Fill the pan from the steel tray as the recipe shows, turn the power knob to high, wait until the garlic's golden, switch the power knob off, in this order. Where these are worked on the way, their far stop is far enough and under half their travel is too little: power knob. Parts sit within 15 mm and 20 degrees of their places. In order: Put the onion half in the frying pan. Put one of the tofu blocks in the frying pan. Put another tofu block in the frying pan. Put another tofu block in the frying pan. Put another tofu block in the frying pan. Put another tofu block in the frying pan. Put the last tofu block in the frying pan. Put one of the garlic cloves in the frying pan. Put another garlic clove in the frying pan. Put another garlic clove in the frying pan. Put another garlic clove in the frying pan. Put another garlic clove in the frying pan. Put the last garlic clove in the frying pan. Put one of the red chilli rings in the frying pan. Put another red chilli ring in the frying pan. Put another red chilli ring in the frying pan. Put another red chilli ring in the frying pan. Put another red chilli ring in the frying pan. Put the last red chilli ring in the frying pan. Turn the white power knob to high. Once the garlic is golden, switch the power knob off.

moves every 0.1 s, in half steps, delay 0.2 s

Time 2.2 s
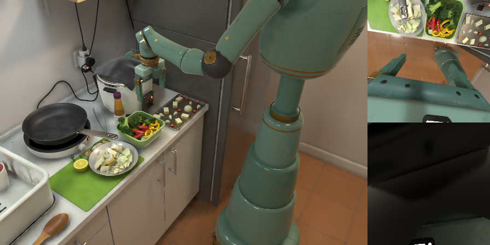C537 R610673649500600500563500577110e681607641 L472668522500600500564500577110e525609472

hold
R516498490
R540494474
R556492464
R561492461
R560492463
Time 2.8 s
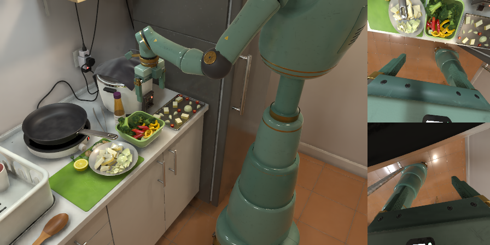C537 R615672646500600500564500577110e685605641 L472668522500600500564500577110e525609473

R560492463
R545494472
hold
hold
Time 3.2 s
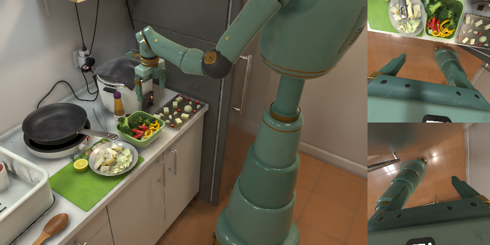C537 R628670637499600501563500577110e696595640 L472668522500600501564500577110e525609473

R500500500
L500498502
L500494512502502500500
L499486530506504501500
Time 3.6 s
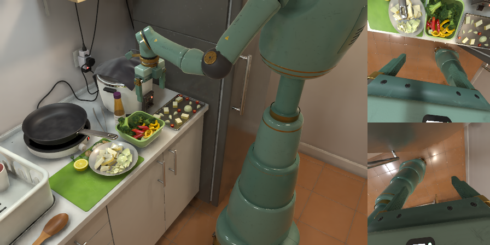C537 R629670637500600500563500577110e698593640 L472668522500600500564500577110e525609473

L498478552510506501500e486496514
L499470573514508502500e479492521
L500458591518512501500e473490528
L504446606522514501500e470488536
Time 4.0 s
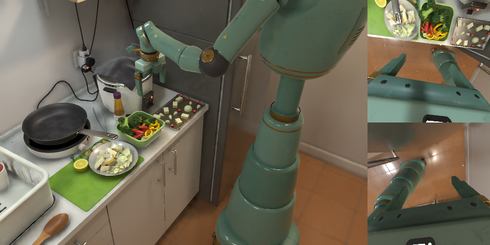C537 R629670637500600500563500577110e698593640 L472664530499600506566496575110e524609475

L510434619524516502500e466484539
L517420628526520502500e461478545
L526408635526524502500e458470550
R500498500 L536398635526526502500e456462552
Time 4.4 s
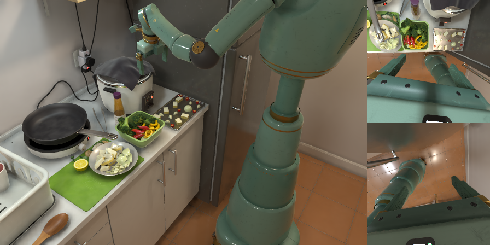C537 R629670637500600500563500577110e698593640 L474652554500598522574486565110e517606482

L549388633526528502500e453454554
L562382623524530502500e455448554
L572378612522532503500e455438556
L582380597518534503500e457428554
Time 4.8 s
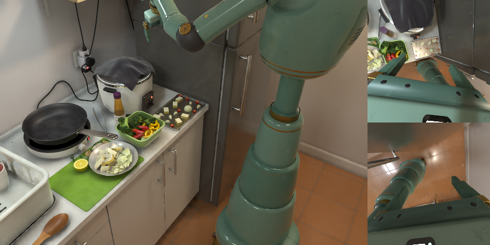C537 R629670637500600500563500577110e698593640 L483630582504592539586477546110e508598494

L591386580514534504500e462420551
L594394563510534503500e467410548
L595404543503532505500e471404542
L593414524499528506500e478398537
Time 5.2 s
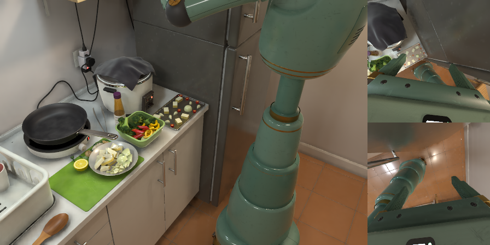C537 R629670637500600500563500577110e698593641 L501605602512588547595476521110e499583506

L590426509495526507500e485396530
L580440496491522507500e492390525
L567454484487518508500e500392516
L556462474485512508500e506398511
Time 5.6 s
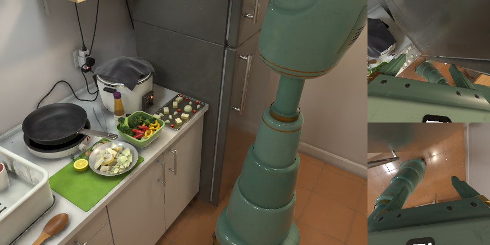C537 R629670637500600500563500577110e698593640 L520588606516589542598482502110e494562514

L548468467483508507500e513398506
L536476461482504509500e518404501
L524480459482500509500e523410497
L516482460483496507500e525418494
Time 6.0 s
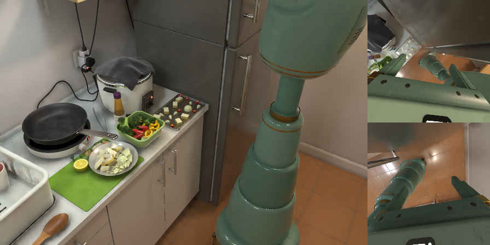C537 R629670637500600500563500577110e698593640 L531581600512594531599488496110e495539517

L510486461485494508500e528426492
L505488464487492508500e528436490
L503488466489492506500e528444490
L501490470489492504500e524454489
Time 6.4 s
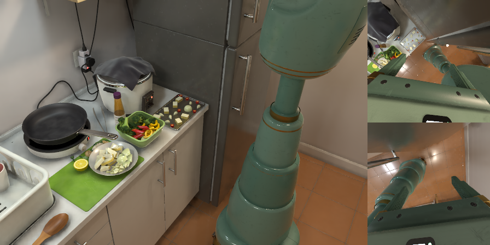C537 R629670637500600500563500577110e698593640 L535578592505598520600495500110e500522515

L500490476491492505500e522462491
L499494482493494503500e517472493
L500496488496496501500e511480494
L499496492498498502500
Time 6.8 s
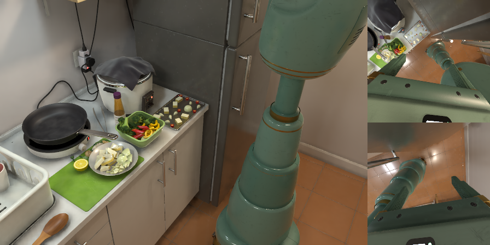C537 R629670637500600500563500577110e698593640 L534576586500599513600499507110e505512513

hold
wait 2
R500502500 L500502500
R500506500e500506498 L500506500e500508500
R500512500e499510504 L500512500e498516500
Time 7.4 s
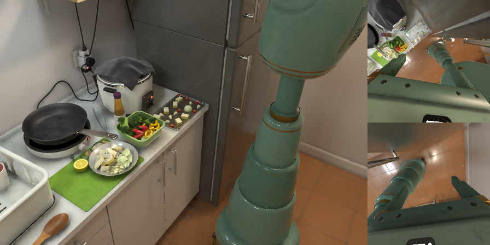C537 R629670637500600500563500577110e698593640 L534575584499599512600500508110e507509512

R502518500e499514508 L500518500e498524500
R502524500e499520508 L500524500e498530500
R500532498e497526508 L500532500e498536500
R500538500e497532508 L500538498e498540500
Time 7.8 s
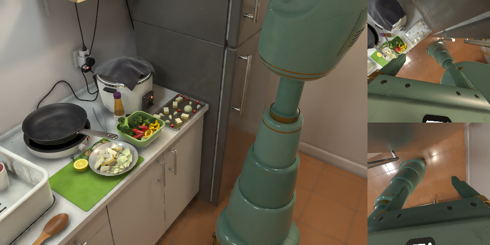C537 R629673637500600500563500577110e698595641 L534578584499599512600500508110e507512512

R500542500e497536506 L500542498e498544502
R500548498e497540504 L500548500e495548503
R500548500e497542504 L500548500e495548503
R500548500e498542502 L500548500e496548501
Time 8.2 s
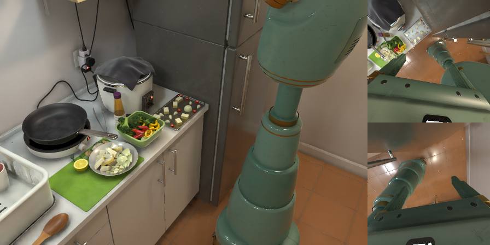C537 R629681637500600500563500577110e697602642 L534586584499599512600500508110e506520512

R500542500e497540504 L500544498e498544502
R500538500e499538504 L502540498e500542500
R500538500e499538506 L502538498e500542500
R500542500e499538506 L500540500e500544500
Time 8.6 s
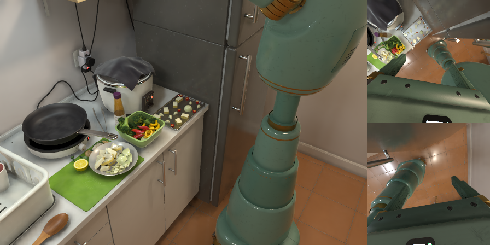C537 R629692637500600500563500577110e697611643 L534597584499599512600500508110e505531513

R500546500e497542504 L500546500e498546502
R500544500e499540504 L500544500e498546502
R500542498e499540504 L500542500e498544502
R500540498e499538504 L500540500e498542500
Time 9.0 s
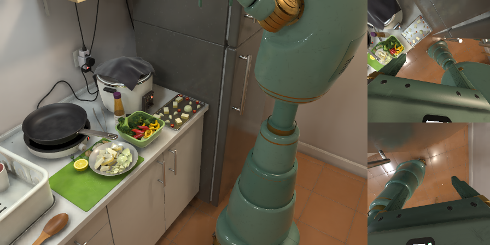C537 R629701637500600500563500577110e696620644 L534606584499599512600500508110e505540513

R500542500e500540502 L500542498e498544502
R500540500e499538504 L500540498e498542500
R500540500e499538504 L500540500e498542502
R500538500e499538504 L500540500e498542502
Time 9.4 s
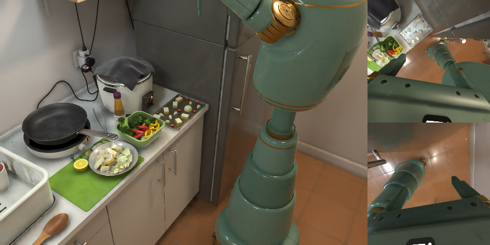C537 R629710637500600500563500577110e696628644 L534615584499599512600500508110e505550513

R500542500e497540504 L500544500e498544502
R500542500e497540504 L500542500e498544502
R500542500e497538504 L500540500e498542502
R502540498e497536504 L500538500e498540502
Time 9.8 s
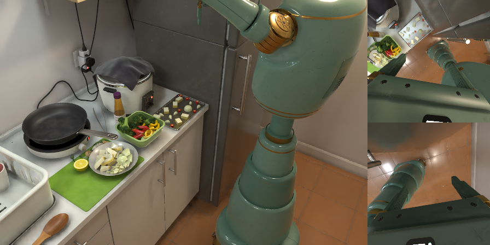C537 R629719637500600500563500577110e696637645 L534624584499599512600500508110e504559513

R502540498e499536504 L500540498e498542502
R500542498e497540504 L500542498e496544501
R500542500e497540504 L500542500e496544501
R500538500e497538506 L500540500e498542502
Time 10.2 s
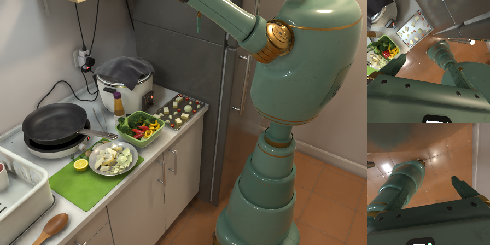C537 R629728637500600500563500577110e695645646 L534633584499599512600500508110e503568513

R500540500e497538506 L500542500e496544501
R500542500e497540506 L500544500e495544503
R500544500e497540506 L500544500e495544503
R500546500e495542505 L500546498e493546503
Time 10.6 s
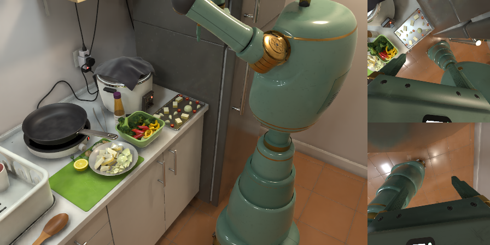C537 R629737637500600500563500577110e695653647 L534642585499599512600500508110e503577514

R500544500e495540505 L500544498e493544503
R500542498e497538506 L500540500e495542503
R500542498e497538506 L500540500e495542503
R502542500e497538506 L500542500e493544503
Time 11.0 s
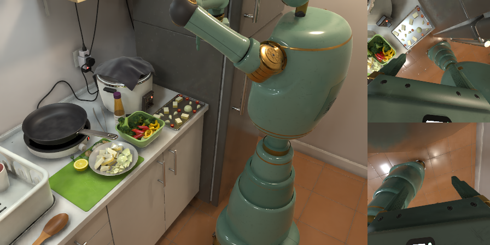C537 R629747637500600500563500577110e694662648 L534652584499599512600500508110e501587514

R502540500e497536508 L500542500e493544503
R500542500e495538507 L500544498e493544505
R500542500e495538507 L500542498e493542505
R500542500e495538507 L500540500e493542505
